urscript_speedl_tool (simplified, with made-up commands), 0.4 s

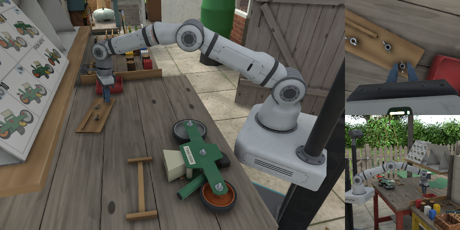R -305 540 910, -9 99 -5, -50 0 87, 24. Base. Camera 568, 0 57 82, 100 0 0

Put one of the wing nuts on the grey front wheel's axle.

speedl(in_tool([0.000, 0.000, 0.012, 0.00, 0.00, 0.00]), a=5)
rq_move(200)
set_base([0.000, 0.000, 0.000])
